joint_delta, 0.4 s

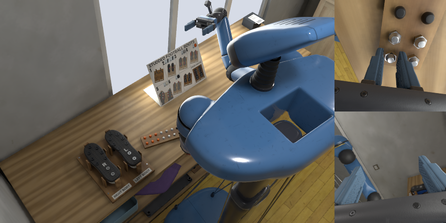R joints 17 47 80 117 -110 148, 565 -167 1445, -26 96 13, 93 29 -24, 94. L joints -43 20 61 0 -81 -60, 420 -101 834, 0 1 -100, 97 -23 0, 25. Torso joints 809. Base. Camera -356 683 2388, 49 -38 -79, -57 -82 4

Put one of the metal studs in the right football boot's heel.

L500500494500507500475 B500500500
